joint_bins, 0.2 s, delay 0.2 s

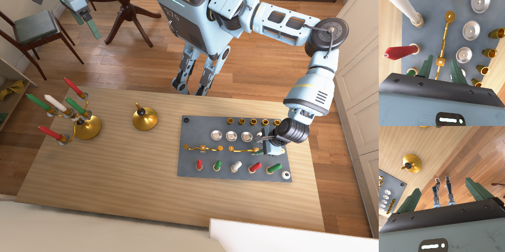R joints 125 21 -71 85 -79 114 -111, 490 -93 404, 0 0 -100, 0 -100 0, 110. L joints 78 104 -84 89 116 -58 -76, 295 651 92, 15 -20 -97, -77 -63 1, 42. Torso joints 443. Base. Camera 659 614 837, -29 -31 -91, -69 72 -3

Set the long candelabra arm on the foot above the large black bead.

128 128 128 128 128 128 128 255 126 125 121 124 132 136 123 98 128 128 128 128
